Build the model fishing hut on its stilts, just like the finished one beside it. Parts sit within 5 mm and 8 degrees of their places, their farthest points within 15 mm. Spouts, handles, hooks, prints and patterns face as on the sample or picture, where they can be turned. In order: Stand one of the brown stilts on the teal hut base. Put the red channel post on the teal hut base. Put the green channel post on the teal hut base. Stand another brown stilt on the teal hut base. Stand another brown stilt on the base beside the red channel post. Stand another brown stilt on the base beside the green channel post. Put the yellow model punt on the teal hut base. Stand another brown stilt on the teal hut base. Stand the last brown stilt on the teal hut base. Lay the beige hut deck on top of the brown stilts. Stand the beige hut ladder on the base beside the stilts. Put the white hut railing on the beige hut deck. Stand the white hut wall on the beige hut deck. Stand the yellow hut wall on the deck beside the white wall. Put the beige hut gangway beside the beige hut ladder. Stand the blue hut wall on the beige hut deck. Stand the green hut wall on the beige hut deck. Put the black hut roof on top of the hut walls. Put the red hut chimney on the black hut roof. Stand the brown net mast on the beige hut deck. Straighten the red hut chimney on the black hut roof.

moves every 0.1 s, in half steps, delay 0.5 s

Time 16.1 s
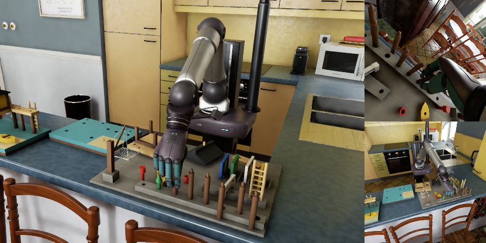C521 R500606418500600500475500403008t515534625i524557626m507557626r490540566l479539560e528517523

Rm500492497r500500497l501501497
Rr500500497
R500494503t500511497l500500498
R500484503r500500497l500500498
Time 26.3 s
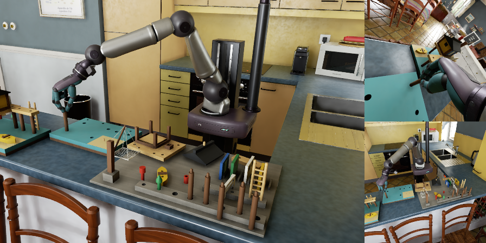C521 R392592517492600500408492461000t514540623i524554625m505551623r490542556l478542551e501513549

R497500500
hold
hold
hold
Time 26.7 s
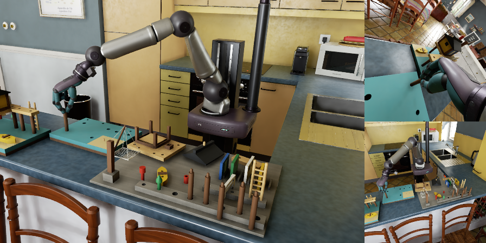C521 R392593517492600500408492461000t514540623i524554625m505551623r490543556l478542551e501513549

R502502504
R503502505
R503500505
Rt501506498i499495498
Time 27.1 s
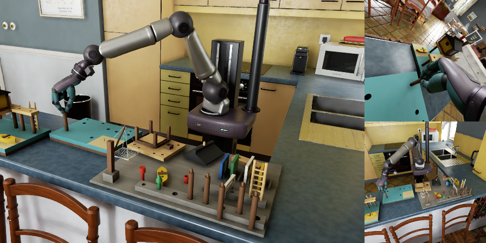C521 R392593517494600501408495461000t514540623i524554625m505551623r490543556l478542551e501514549

R502498504t500502500i500498500m500499500
Rt500499500i500501500m500501500
Rt500497500i500503500m500504500
Rt500495500i500504500m500505500
Rt500496500i500504500
Rt500499500
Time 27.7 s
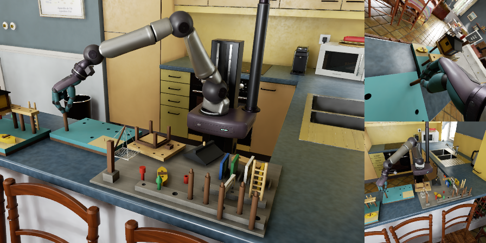C521 R392593517494600502408495461000t514540623i524555625m505551623r490543556l478542551e501513549

hold
Rt501499501i500501500m500504501r500500503l500498504
Rt501497501m501505501r500499504l500499503
R502494501i500501500r500498507l501498506
R502486501t500498500l500500503
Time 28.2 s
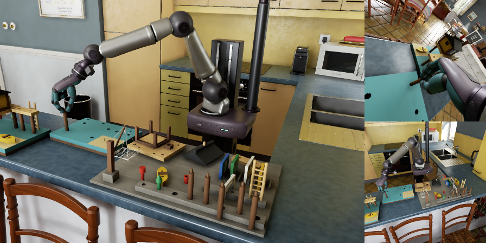C521 R392593518494600502408495461007t514536623i524560625m505555624r490543556l478542551e501513549

R503474500m500501501r500500503l500500503
R508462494t500499500r500500502l500500502
R515452481t500493500i500506500m500507500r500500502
R530446460t500492500i500508500m500508500
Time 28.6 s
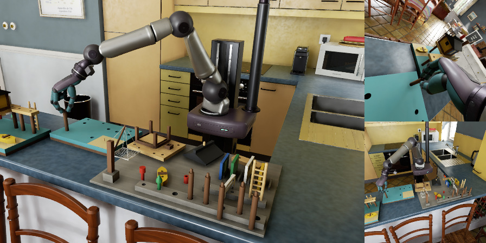C521 R392593518494600502408495461011t515534624i524560625m506560625r490541560l478540554e501513549

R545448436498498499500r500500502l501500501
R563454412r500499501
R576458397500498497500
R589464387l500499501
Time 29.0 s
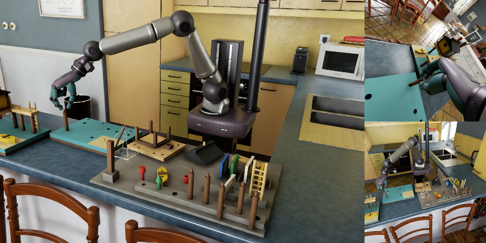C521 R392588517494600502408495461013t515533624i524561625m506561625r490541564l478540558e502513549

R596470382500498497500
R603476380
R607482381e563500461
R612490382500498497500l501500500e563504461
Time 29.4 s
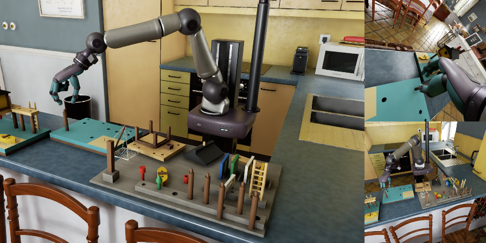C521 R400580505494600501409495460028t515526624i524569625m506569625r490540566l479540559e508511546

R615494384
R618500390500498497500
R621506392500498497500
R623512396
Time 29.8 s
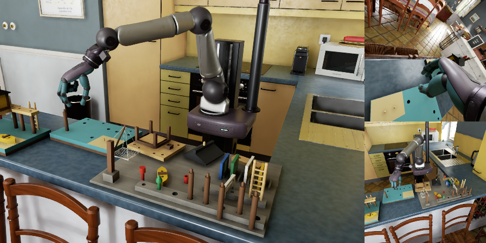C521 R416575485496600501409497459028t515525624i524569625m506569625r490540566l478539560e518509541

R626520399500498497500
R625530406
R623542412498498496500
R614556423
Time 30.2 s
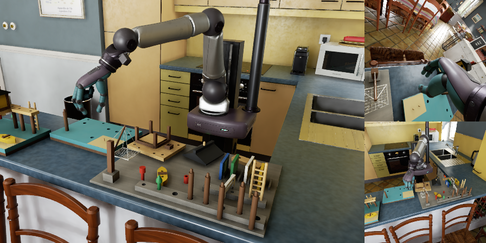C521 R435575465497600501409498458028t515525624i524569625m506569625r490540566l479539560e528510535

R601566433
R579574451498498499500
R556574466
R532564482
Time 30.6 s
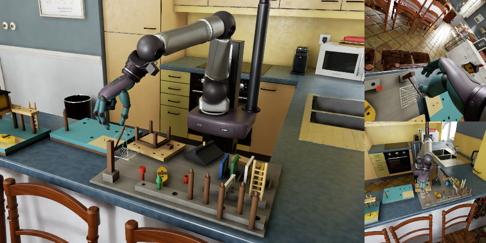C521 R459579446499600501410499457028t515525624i524569625m506569625r490540566l479539560e540513528

R518552494
R507534498
R503522503
R500510503
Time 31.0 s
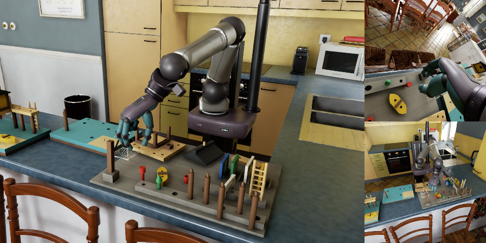C521 R473590437499600500410500457028t515525624i524569625m506569625r490540566l479539560e545516523

hold
hold
hold
hold
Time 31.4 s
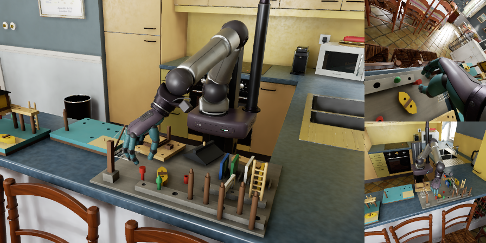C521 R477599435500600500410499456028t515525624i524569625m506569625r490540566l479539560e548519520

hold
hold
R496498505
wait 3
R499498502
hold
hold
